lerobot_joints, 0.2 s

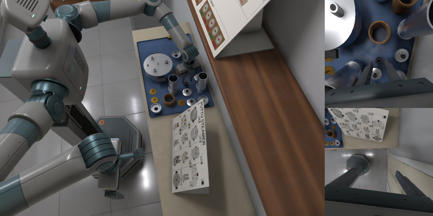R joints 12 119 4 121 -57 89 -151, 370 -476 474, 0 0 -100, 0 -100 0, 128. L joints 81 30 -106 84 -96 69 -10, 655 186 55, 0 0 -100, 91 41 0, 44. Torso joints 855. Base. Camera 531 -618 1209, -3 47 -88, 100 -1 -4
{"right_j1.pos": 12.3, "right_j2.pos": 119.1, "right_j3.pos": 3.6, "right_j4.pos": 121.3, "right_j5.pos": -57.0, "right_j6.pos": 88.8, "right_j7.pos": -151.3, "right_grip.pos": 100, "left_j1.pos": 81.0, "left_j2.pos": 30.1, "left_j3.pos": -106.2, "left_j4.pos": 83.9, "left_j5.pos": -96.2, "left_j6.pos": 68.8, "left_j7.pos": -9.7, "left_grip.pos": 34, "t1.pos": 855.1, "forward.pos": 0.0, "left.pos": 0.0, "turn_left.pos": 0.0}

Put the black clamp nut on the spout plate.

{"right_j1.pos": 12.3, "right_j2.pos": 119.1, "right_j3.pos": 3.6, "right_j4.pos": 121.3, "right_j5.pos": -56.9, "right_j6.pos": 88.8, "right_j7.pos": -151.3, "right_grip.pos": 100, "left_j1.pos": 80.8, "left_j2.pos": 30.1, "left_j3.pos": -106.2, "left_j4.pos": 83.9, "left_j5.pos": -96.4, "left_j6.pos": 68.6, "left_j7.pos": -9.6, "left_grip.pos": 34, "t1.pos": 855.1, "forward.pos": 0.0, "left.pos": 0.0, "turn_left.pos": 0.0}
